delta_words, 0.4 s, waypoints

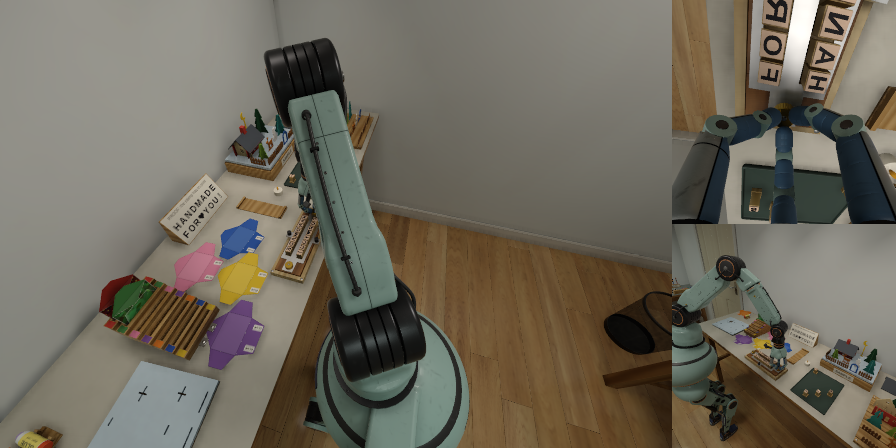R -78 675 627, 0 100 1, -80 -1 60, 11, tips 0 -12 145, 12 7 145, -12 7 146. Base. Head -73 51. Camera 728, 0 77 64, 100 0 0

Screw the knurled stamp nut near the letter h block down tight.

R down 6 cw 19 close 11t500511495i485491492m514492491 B500500500 E500500
